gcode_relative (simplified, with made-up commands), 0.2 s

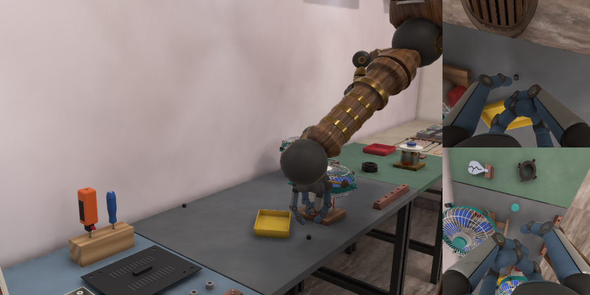R 580 -522 298, 1 0 -100, -84 54 -1, 0, tips 0 21 147, 25 0 179, 0 -24 106, -25 0 179. L 385 209 73, 0 0 -100, -83 55 0, 0, tips 0 -20 148, 25 -1 179, 0 23 111, -25 0 179. Base. Camera -299 1415 653, 65 -72 -24, -74 -67 0

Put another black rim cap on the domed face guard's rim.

T2 G91 G1 X-0.1 Y0.4 Z-11.2 A0.0 B-0.3 C0.4 S0.0
